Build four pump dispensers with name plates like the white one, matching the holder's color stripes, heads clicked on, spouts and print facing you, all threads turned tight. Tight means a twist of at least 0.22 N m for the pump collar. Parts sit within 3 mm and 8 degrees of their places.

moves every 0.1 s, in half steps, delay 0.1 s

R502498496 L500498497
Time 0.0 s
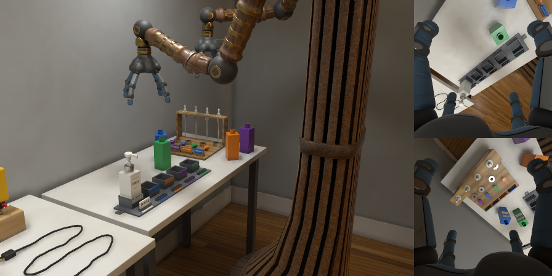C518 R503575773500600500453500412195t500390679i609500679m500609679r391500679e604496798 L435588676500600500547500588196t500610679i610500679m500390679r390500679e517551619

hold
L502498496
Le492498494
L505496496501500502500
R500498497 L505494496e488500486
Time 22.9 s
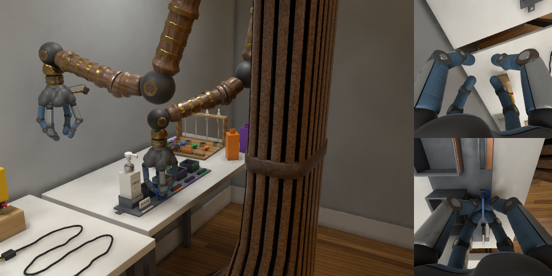C518 R457665603501600500523500403008t500486678i514500678m501514678r486500678e544560649 L369606595500600501599500489050t500535678i534500679m500465679r465500679e463556556

Rt500499500i501500500m500501500
Rt500498500i502499500m499502500r498500500
Rt500497500i502499500m499503500r496501500
Rt500494500i506499500m499507500r492501501
Rt500494500i508499500m499508500r490501501
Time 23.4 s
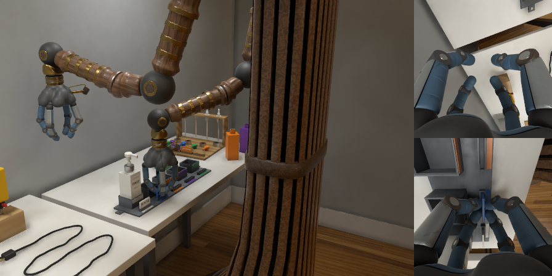C518 R457665603501600500523500403015t500482678i517501678m501517679r486500677e544560649 L369606595500600501599500489050t500535678i534500679m500465679r465500679e463556556

Ri506499500m499506500r489500502
Rt500498501i503500501m499502501r488499504
Rr488498505
R499498501r488498505
R497494503i499500500r487498505
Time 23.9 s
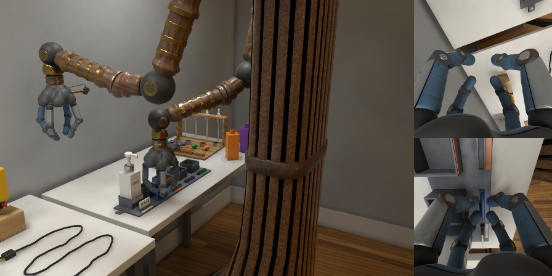C518 R457665602500600500523500403027t500477679i523500679m500523679r481502677e544560649 L369606595500600501599500489050t500535678i534500679m500465679r465500679e463556556

R497478503r488497505
R500460506500502500500r489496504
R506450524500508500500
R513450548501516499500r504500499
R515454580501522499500r508501498
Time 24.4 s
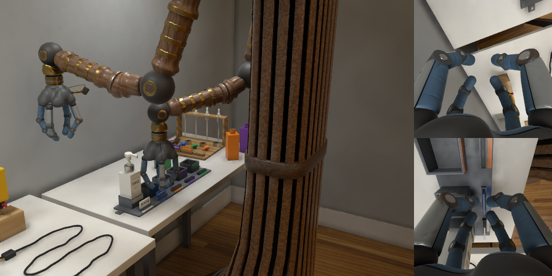C518 R457656606500600500519500402026t500477679i523500679m500523679r468498682e550561650 L368606595500600501599500489050t500535678i534500679m500465679r465500679e463556556

R520458605500526500500
R524464615500532500500r505501498
R524470618501536499500
R522474619501540499500
R525476620501544499500
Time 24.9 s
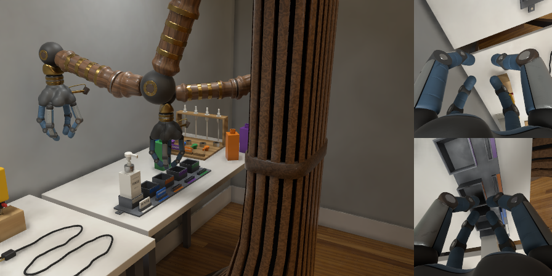C518 R462646635500600499489499401026t500477679i523500679m500523679r477500679e566562652 L369606595500600501599500489050t500535678i534500679m500465679r465500679e463556556

R528476620501546499500
R531478620501550499500
R532484618503552500500
R531488620503552500500
R531494620501552499500
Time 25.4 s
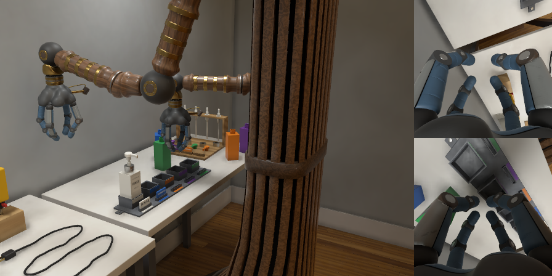C518 R469640668500600499446499416026t500477679i523500679m500523679r477500679e572561651 L369606595500600501599500489050t500535678i534500679m500465679r465500679e463556556

R528502620501550499500
R524514618501546499500
R519524617503542500500
R511534616503536500500
R508542613503532500500
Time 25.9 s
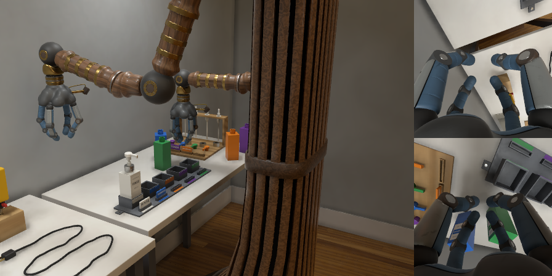C518 R475644701500600499415500448026t500477679i523500679m500523679r477500679e565562654 L369606595500600501599500489050t500535678i534500679m500465679r465500679e463556556

R506546605503528500500
R504544595501524501500
R505536575501518501500
R504524551503510500500
R502510526503504500500
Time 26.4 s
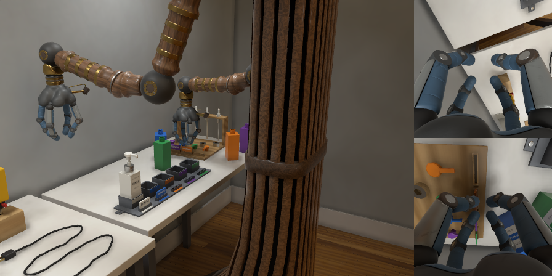C518 R477656727500600499405499469026t500477679i523500679m500523679r477500679e553561662 L369606596500600500599500489050t500535678i534500679m500465679r465500679e464556556

hold
hold
hold
R501500499
hold
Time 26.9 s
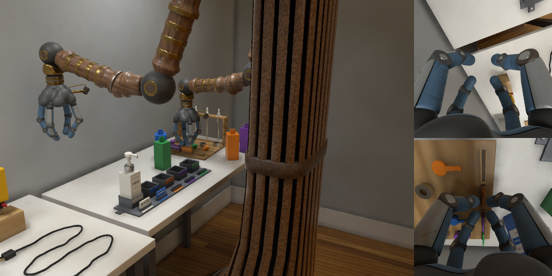C518 R477656729500600500405500470026t500477679i523500679m500523679r477500679e553561662 L369606595500600501599500489050t500535678i534500679m500465679r465500679e464556556

R500504500
R500510500
R501518499
R501524499
R501526499
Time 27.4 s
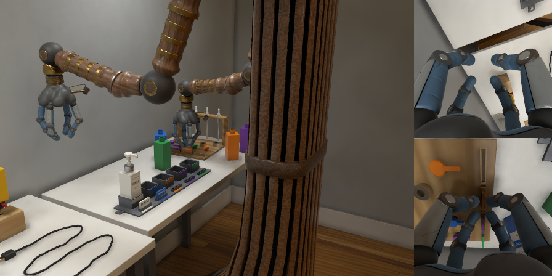C518 R476660729500600500405500470026t500477679i523500679m500523679r477500679e552561663 L369606595500600500599500489050t500535678i534500679m500465679r465500679e463556556

R500522500
R501514499
hold
hold
hold
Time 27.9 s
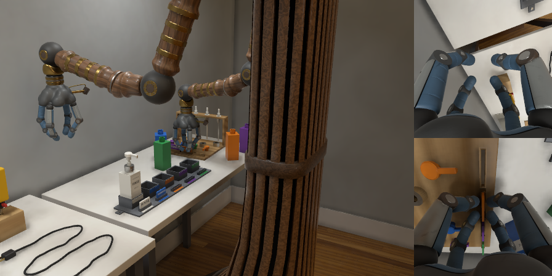C518 R476664729500600500405500470026t500477679i523500679m500523679r477500679e551561663 L369606595500600500599500489050t500535678i534500679m500465679r465500679e464556556

hold
Rt500504500i497500500m500496500r503500500
Rt500506500i495500500m500494500r505500500
Rt500506500i495500500m500494500r505500500
Rt500506500i494500500m500493500r505500500
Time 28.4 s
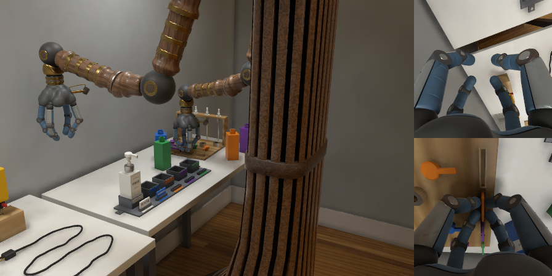C518 R476664729500600500405500470016t500482679i519500679m500518680r481500679e551561663 L369606595500600500599500489050t500535678i534500679m500465679r465500679e463556556

Rt500506500i494500500m500493500r505500500
Ri494500500m500493499r505500500
Rt500500499i499500499m500498498
Rt500505497i494499497m500492496r505500497
Rt500509495i490499494m499488493r509501494
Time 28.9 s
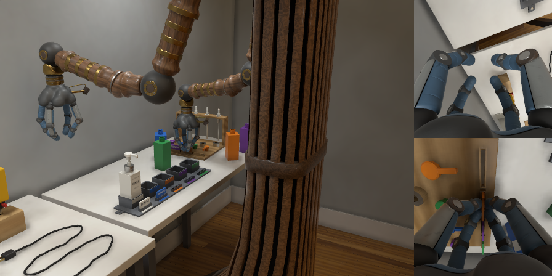C518 R476664729500600500405500470010t500485680i515501680m501514680r485499680e551561663 L369606595500600500599500489050t500535678i534500679m500465679r465500679e463556556

hold
R501496499
R501480499
R502464493500498500500r506502496
R502456468500488500500
